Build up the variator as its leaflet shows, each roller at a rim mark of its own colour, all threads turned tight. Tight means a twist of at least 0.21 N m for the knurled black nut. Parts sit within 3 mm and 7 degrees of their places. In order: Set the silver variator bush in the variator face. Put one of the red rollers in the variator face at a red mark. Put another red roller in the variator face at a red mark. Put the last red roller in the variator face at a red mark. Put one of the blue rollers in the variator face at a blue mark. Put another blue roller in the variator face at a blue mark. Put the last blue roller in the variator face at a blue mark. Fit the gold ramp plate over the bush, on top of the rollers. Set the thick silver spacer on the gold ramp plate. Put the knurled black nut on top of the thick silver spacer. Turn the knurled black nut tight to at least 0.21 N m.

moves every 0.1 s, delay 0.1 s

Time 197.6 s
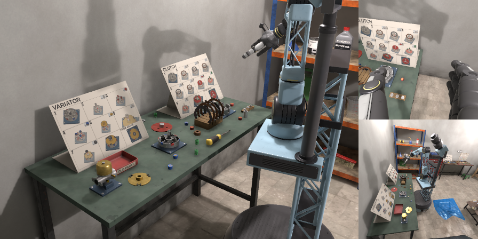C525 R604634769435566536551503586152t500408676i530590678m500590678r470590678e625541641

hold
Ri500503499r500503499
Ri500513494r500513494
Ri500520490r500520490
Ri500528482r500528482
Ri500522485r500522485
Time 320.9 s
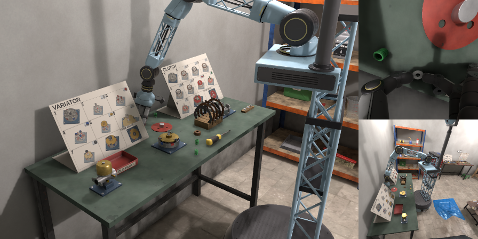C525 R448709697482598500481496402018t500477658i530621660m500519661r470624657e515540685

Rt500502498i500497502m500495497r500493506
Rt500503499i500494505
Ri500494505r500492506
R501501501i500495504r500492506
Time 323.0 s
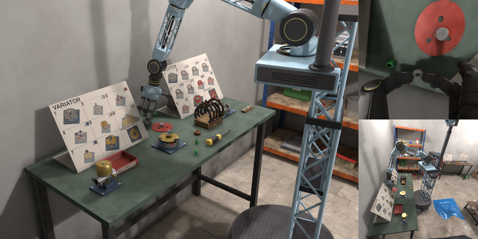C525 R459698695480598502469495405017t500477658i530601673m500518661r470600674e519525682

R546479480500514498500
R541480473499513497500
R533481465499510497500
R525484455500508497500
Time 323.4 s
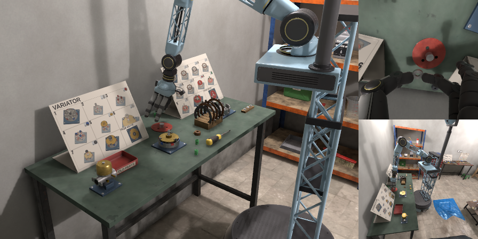C525 R478690687481598505452495413017t500477658i530600674m500518661r470600674e522511673

R517487449501506498500
R510490444501505498500
R506492444500505499500
R503494444500504499500
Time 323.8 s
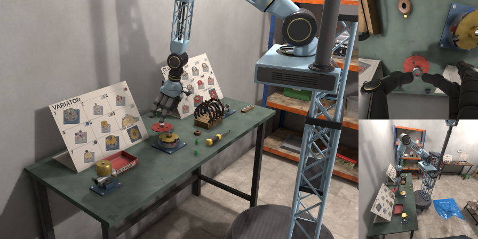C525 R486684667484598507443497418017t500477658i530600674m500518661r470600674e520503654

R502495444501504499500
R501498443501504499500
R499500446500504499500
R498503454500503499500
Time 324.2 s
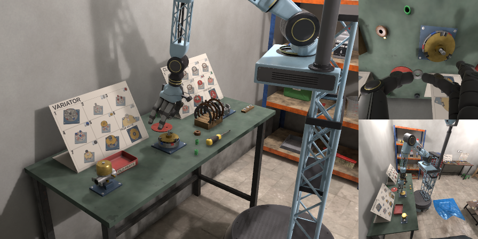C525 R487682645485598509438498422017t500477658i530600674m500518661r470600674e518501630

R498506464500502500500
R499509475500502500500
R499510486
R499506495
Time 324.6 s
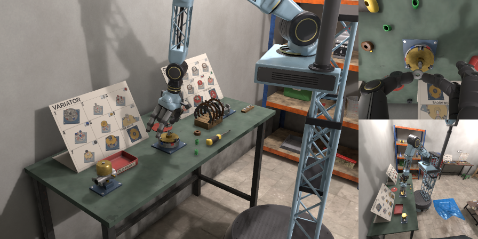C525 R486684629486599510435498424017t500477658i530600674m500518661r470600674e517503614

hold
hold
Rt500503499m500494497
hold
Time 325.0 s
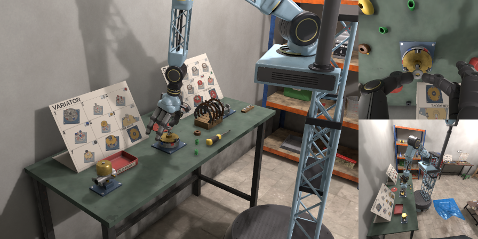C525 R486686628486599509435498424017t500477658i530600674m500518661r470600674e516504613

R501502501499500501500
R501504501498500502500
R501505501
R500504501
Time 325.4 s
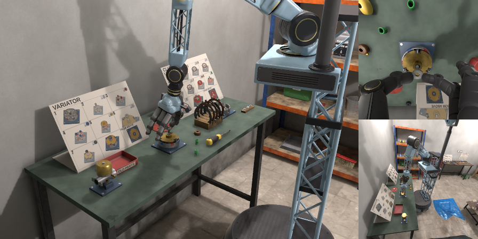C525 R486687628485598508435496424017t500477658i530600674m500518661r470600674e515505616

R501503499
R501503500
R500504500
R500505500e497505504
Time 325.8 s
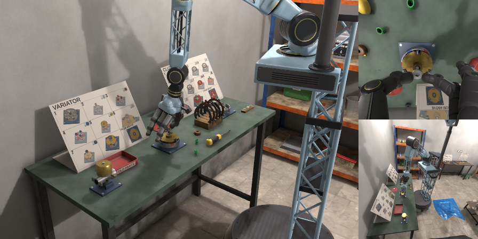C525 R486688628484598508435496424017t500477658i530600674m500517661r470600674e514506617

R500505500e497505505
R501505501
R501506500
R500506500
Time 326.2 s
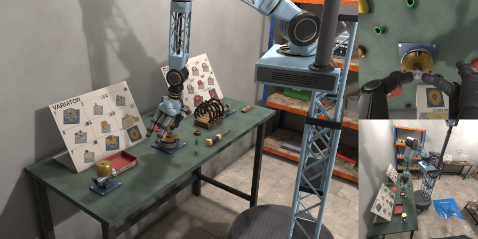C525 R486690628484598508435496424017t500477658i530600674m500518661r470600674e513508618

R500506500
R500505500
R500504500
R500504500
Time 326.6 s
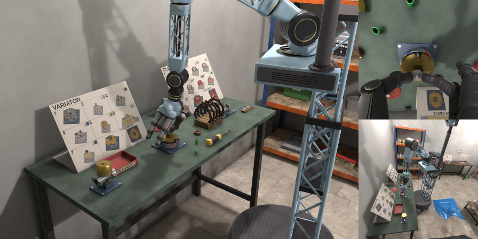C525 R486693628484598508435496424017t500477658i530600674m500517661r470600674e512510619

R500503500
R500503500
R500503500
R501503500
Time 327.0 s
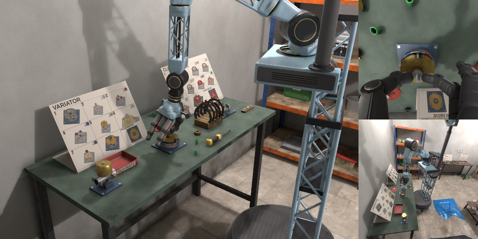C525 R486694628484598508435496424017t500477658i530600674m500518661r470600674e511512619

R500500500
R500499500
hold
hold
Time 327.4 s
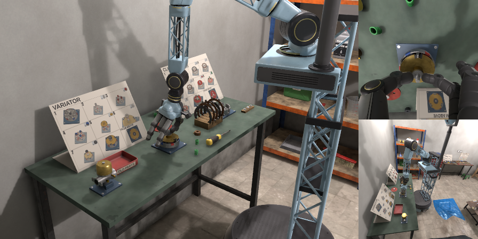C525 R486694628484598508435495424017t500477658i530600674m500518660r470600674e511512619

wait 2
Rt500502499m500497498
Rt500500499m500499500
Rt500499500m500501500
hold
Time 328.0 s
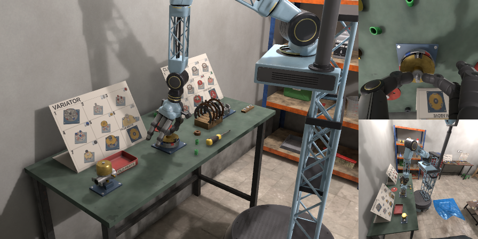C525 R486694628484598508435495424017t500477658i530600674m500518660r470600674e511512619

Rt500498500m500502500
Rt500496500i500511494m500506500r500511494
Rt500493500i500516490m500509500r500515491
Rt500490501i500516489m500511500r500516490
